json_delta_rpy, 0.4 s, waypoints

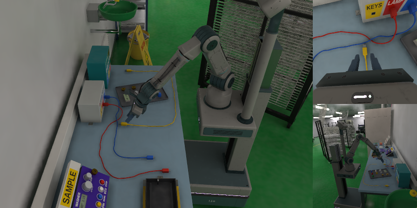R 560 241 57, 50 -3 -86, -5 -100 0, 33. Base. Camera 386 1335 1052, 2 -78 -63, -100 -5 3

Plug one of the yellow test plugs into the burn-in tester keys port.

{"arm": {"position": {"x": 19.9, "y": -1.2, "z": -36.6}}}
